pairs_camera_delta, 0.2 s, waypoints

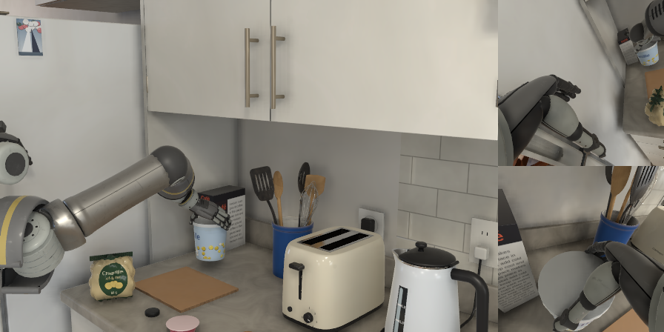R -121 178 1637, 4 76 65, 100 0 -7, 81, tips 14 -19 99, 18 99 98, 3 97 101, -10 93 100, -23 91 83. L -568 7 1283, 17 92 34, -15 37 -92, 81, tips 13 10 103, 18 -89 104, 3 -90 105, -11 -90 102, -24 -88 86. Camera 596, 0 -99 -17

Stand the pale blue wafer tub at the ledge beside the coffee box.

R: position x=+0 y=-2 z=-1 thumb thumb_x=-1 thumb_y=+36 thumb_z=+7 index index_x=-3 index_y=-29 index_z=+6 middle middle_x=+4 middle_y=-15 middle_z=+3 ring ring_x=+1 ring_y=-5 ring_z=+2 little little_x=+0 little_y=+0 little_z=+0 | L: position x=+0 y=+0 z=-1 rotation rx=+0.2 ry=+0.0 rz=+0.1
